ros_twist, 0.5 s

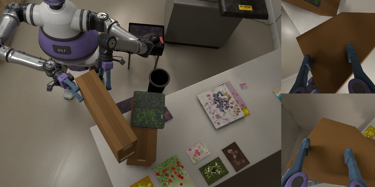R 587 227 586, 63 78 4, 3 3 -100, 100. L 518 341 599, 65 -2 -76, 67 48 56, 100. Camera 1029 466 1671, -40 5 -91, -7 99 9

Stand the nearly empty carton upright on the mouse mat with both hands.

right_twist: {linear: {x: -0.039, y: 0.046, z: -0.001}, angular: {x: -0.01, y: -0.01, z: 0.12}}
right_gripper: {position: 0.100}
left_twist: {linear: {x: -0.053, y: 0.045, z: -0.002}, angular: {x: -0.02, y: -0.02, z: 0.10}}
left_gripper: {position: 0.100}
